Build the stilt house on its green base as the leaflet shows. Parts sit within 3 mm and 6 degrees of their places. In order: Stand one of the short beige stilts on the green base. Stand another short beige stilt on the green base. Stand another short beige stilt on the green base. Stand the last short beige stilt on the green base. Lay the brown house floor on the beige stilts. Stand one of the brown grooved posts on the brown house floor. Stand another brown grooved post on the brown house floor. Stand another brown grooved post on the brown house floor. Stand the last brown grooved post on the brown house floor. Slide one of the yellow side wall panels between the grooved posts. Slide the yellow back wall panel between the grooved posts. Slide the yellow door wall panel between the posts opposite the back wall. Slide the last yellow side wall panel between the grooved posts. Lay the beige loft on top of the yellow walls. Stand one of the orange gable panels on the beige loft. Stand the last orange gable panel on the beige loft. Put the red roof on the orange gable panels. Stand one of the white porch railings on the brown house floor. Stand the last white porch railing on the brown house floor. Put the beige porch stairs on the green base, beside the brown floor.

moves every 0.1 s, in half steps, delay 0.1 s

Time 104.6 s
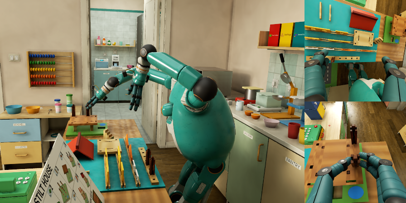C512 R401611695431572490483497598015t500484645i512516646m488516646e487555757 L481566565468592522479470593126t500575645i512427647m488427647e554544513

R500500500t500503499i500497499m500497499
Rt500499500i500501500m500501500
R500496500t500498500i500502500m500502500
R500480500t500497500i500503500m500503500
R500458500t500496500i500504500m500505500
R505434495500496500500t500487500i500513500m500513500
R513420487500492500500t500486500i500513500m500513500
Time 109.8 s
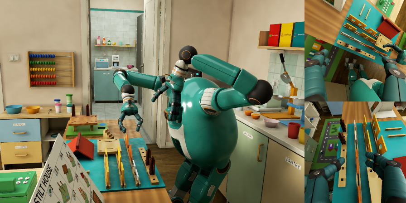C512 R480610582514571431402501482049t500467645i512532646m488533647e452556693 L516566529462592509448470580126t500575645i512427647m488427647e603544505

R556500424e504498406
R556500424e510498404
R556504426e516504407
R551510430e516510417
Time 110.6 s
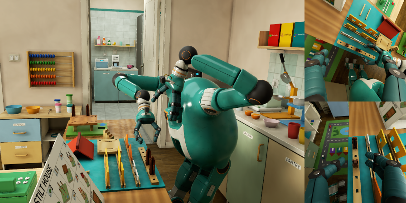C512 R501612553514571431402501482049t500467645i512532646m488533647e457559657 L516566528462592509448470580126t500575645i512427647m488427647e603544505

R500506500
hold
hold
hold
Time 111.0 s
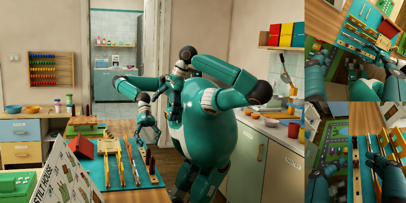C512 R501615552514571431402501482049t500467645i512532646m488533647e457561656 L516566528462592510448470580126t500575645i512427647m488427647e603544505

R498514500t500508500i500492500m500492500
R498530502500498500500t500511500i500488500m500488500
R500542502t500511500i500488500m500488500
R500544500t500511500i500488500m500488500
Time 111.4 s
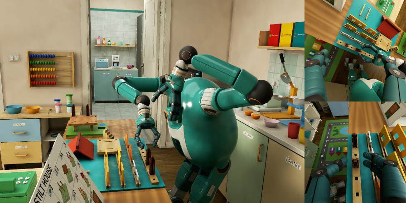C512 R501619552514571431402501481033t500475645i512524646m488525647e456563657 L516566528462592510448470580126t500575645i512427647m488427647e603544505

R500540500498498500500t500511500i500489500m500489500
R500530502t500505499i500496499m500495499
R500518502t500512495i500491496m500490496
Rt500520490i500485493m500484493
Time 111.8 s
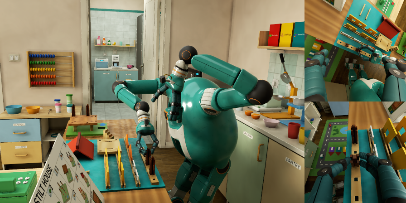C512 R501626553515570430402501480016t500482645i512516646m488516647e456570657 L516566528462592510448470580126t500575645i512427647m488427647e603544505

Rt500521490i500484494m500483493
Rt500521490i500484494m500483493
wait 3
R500484500
R498466500e500466500
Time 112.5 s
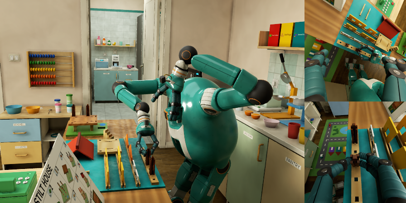C512 R501627553515570430402501480014t500484644i512515646m488515646e456570657 L516566528462592510448470580126t500575645i512427647m488427647e603544505

R496444503500502502500
R491432511500504500500
R466434530500514500500
R441446553500524500500
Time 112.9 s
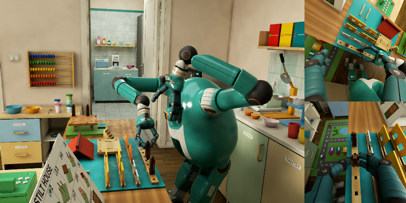C512 R500616554514570430402501482014t500484644i512515646m488515646e456562658 L516566528462592510448470580126t500575645i512427647m488427647e603544505

R427454565500528500500
R425460567500530500500e492466580
R425466567502532500500
R425474569502530500500
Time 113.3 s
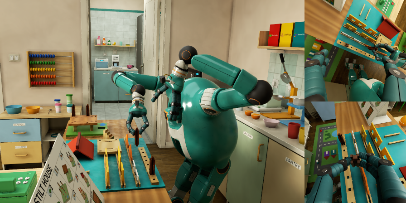C512 R485606567499570429400501502014t500484644i512515646m488515646e453555675 L516566528462592510448470580126t500575645i512427647m488427647e603544505

R423486571500530498500
R421492571500532500500
R421496571500532500500e509492572
R421498571500532500500e514490568
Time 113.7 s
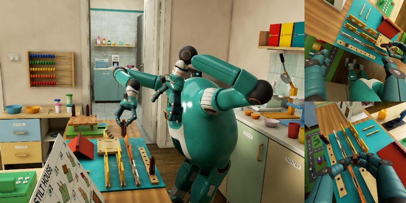C512 R468602582483571431403501525014t500484644i512515646m488515646e453552692 L516566528462592510448470580126t500575645i512427647m488427647e603544505

R421498571502534500500
R421496571502534500500
R421498569500532500500
R419496568500532500500
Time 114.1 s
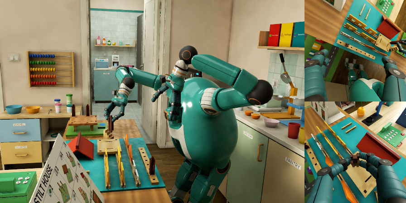C512 R450601598467571438412501548014t500484644i512515646m488515646e456551707 L516566528462592510448470580126t500575645i512427647m488427647e603544505

R419494570500532500500e522492553
R420494573500532500500
R419494570500534500500
R421498571502534500500
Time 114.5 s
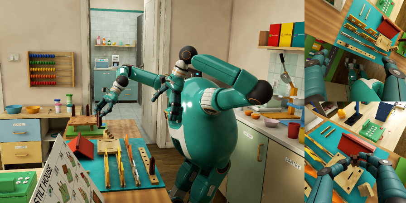C512 R432600614453571447426501568014t500484644i512515646m488515646e461550719 L516566528462592510448470580126t500575645i512427647m488427647e603544505

R419494568502532500500
R421494569500532500500
R421496569500532500500e512498520
R419494570500532502500e510492513
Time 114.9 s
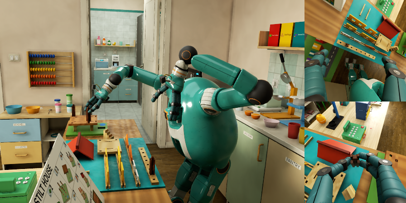C512 R414599630442571461445501584014t500484644i512515646m488515646e464551725 L516566528462592510448470580126t500575645i512427647m488427647e603544505

R419494568500532502500
R419496568500532500500
R423504565500532500500
R432518558502528500500
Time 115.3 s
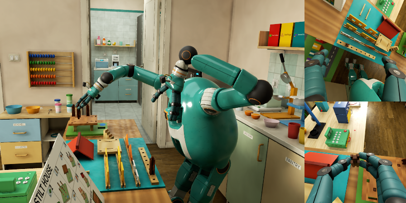C512 R396598645434571476467501594014t500484644i512515646m488515646e465551727 L516566528462592510448470580126t500575645i512427647m488427647e603544505

R457532537502518500500
R482534516
R496522503
hold
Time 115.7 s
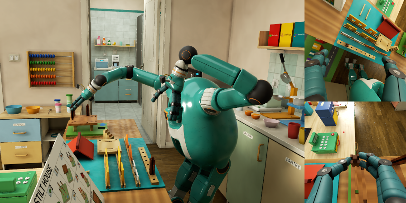C512 R387604654432572486480500598014t500484644i512515646m488515646e464553727 L516566528462592510448470580126t500575645i512427647m488427647e603544505

R500502498
hold
hold
hold
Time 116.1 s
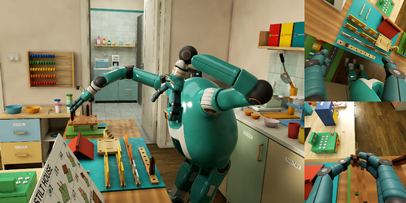C512 R386605654431571486480500598014t500484644i512515646m488515646e464554726 L516566528462592510448470580126t500575645i512427647m488427647e603544505

R500502498500502500500
R498506498502504500500
R496508498504504499500
R498510498504504499500
R498510498
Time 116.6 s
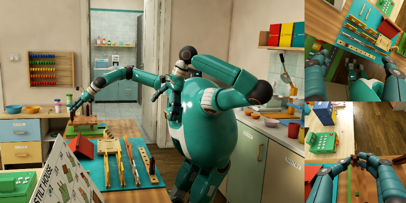C512 R386606654431572489482499598014t500484644i512515646m488515646e463554725 L516566528462592510448470580126t500575645i512427647m488427647e603544505

R500512498
R500512500
R500512500
R500512500
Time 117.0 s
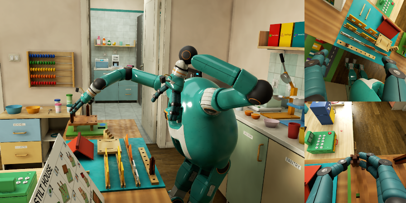C512 R386609654431572490483498599014t500484644i512515646m488515646e462555724 L516566528462592510448470580126t500575645i512427647m488427647e603544505

R500512500
R500510500
hold
hold
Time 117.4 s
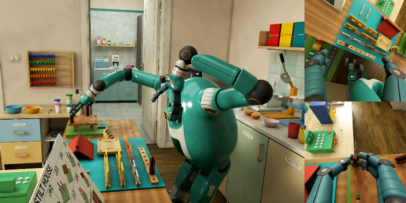C512 R386611654431572490483498599014t500484644i512515646m488515646e462556724 L516566528462592510448470580126t500575645i512427647m488427647e603544505

Rt500514494i500488496m500488496
R500500500t500504499i500496499m500496499
Rt500499500i500501500m500501500
R500496500t500498500i500502500m500502500
R500478500t500497500i500503500m500503500
R500456500t500496500i500505500m500505500
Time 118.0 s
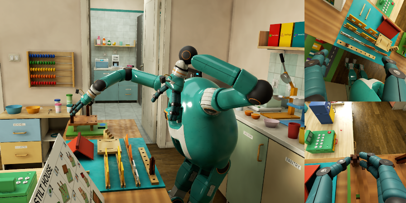C512 R386610654432572490483498599018t500482645i512517646m488517647e462556724 L516566528462592510448470580126t500575645i512427647m488427647e603544505

R500428500t500486500i500513500m500513500e506466497
R504408497t500486500i500514500m500514500
R523412477502492500500
R544436457502484498500t500496500
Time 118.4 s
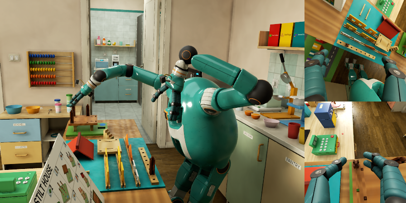C512 R387594653431572490482498598044t500469645i512529646m488530647e463550724 L516566528462592509448470580126t500575645i512427647m488427647e603544505

R560470439500476498500
R569500430498472500500t500499501
R574514427498472500500
R576516425500472500500
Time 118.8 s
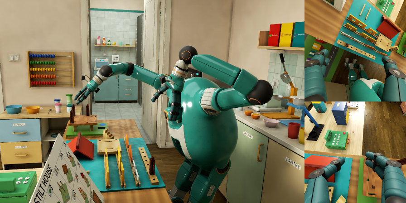C512 R400589639435572477465498594050t500466645i512533646m488533647e464547723 L516566528462592510448470580126t500575645i512427647m488427647e603544505

R574516423500472500500e489496476
R574516423498470498500
R574514425498470498500
R574516427500472500500
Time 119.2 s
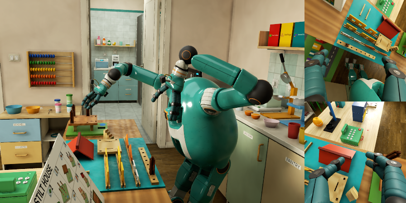C512 R417592622441572463446499584050t500466646i512533646m488533647e461547718 L516566528462592510448470580126t500575645i512427647m488427647e603544505

R574516427500472500500
R574516425500470500500e483502456
R574516425498470500500e484504450
R574516425498470500500e484506448
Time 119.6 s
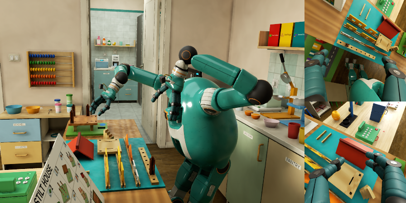C512 R433596605450572451429498570050t500466646i512533646m488533647e457549709 L516566528462592509448470580126t500575645i512427647m488427647e603544505

R572516424498472498500e485506442
R572516424500472498500
R572514424500470500500
R574512425498470500500
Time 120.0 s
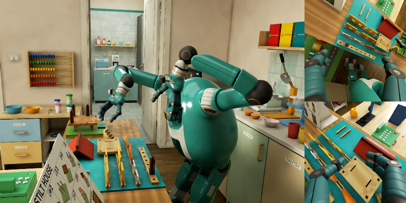C512 R449599588463572442415499553050t500466646i512533646m488533647e454550696 L516566528462592509448470580126t500575645i512427647m488427647e603544505

R574516425498472500500
R572516424498472500500e499510427
R574516423498470500500e503508426
R572514424500472500500e507510426
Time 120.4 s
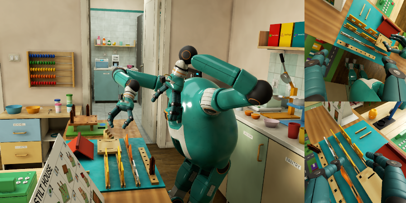C512 R465602571476572434406500534050t500466646i512533646m488533647e453553681 L516566528462592509448470580126t500575645i512427647m488427647e603544505

R572516424500472500500e509514425
R572514424498470500500e513514427
R574518425498470498500e517516426
R572512424498472500500
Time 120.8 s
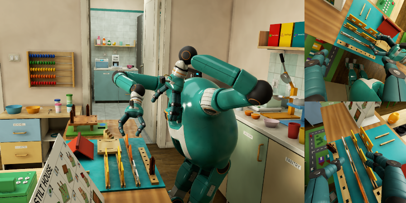C512 R482606554492571430401500512050t500466646i512533646m488533647e455555664 L516566528462592509448470580126t500575645i512427647m488427647e603545505

R572516424498472500500
R572516424498472500500
R570518426498472500500
R563520433498474500500
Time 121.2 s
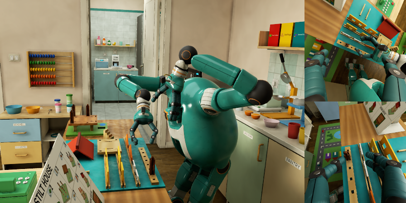C512 R498609538507571430400501491050t500466646i512533646m488533647e461559648 L516566528462592509448470580126t500575645i512427647m488427647e603544505

R539528459500484500500
R519534480500494500500
R505524495
hold
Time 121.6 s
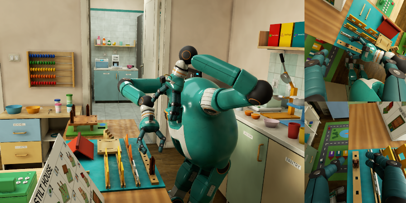C512 R505615529514571431402501481050t500466646i512533646m488533647e467564637 L516566528462592509448470580126t500575645i512427647m488427647e603544505

hold
hold
hold
R500514500t500509500i500492500m500492500
R500528500t500513500i500488500m500488500
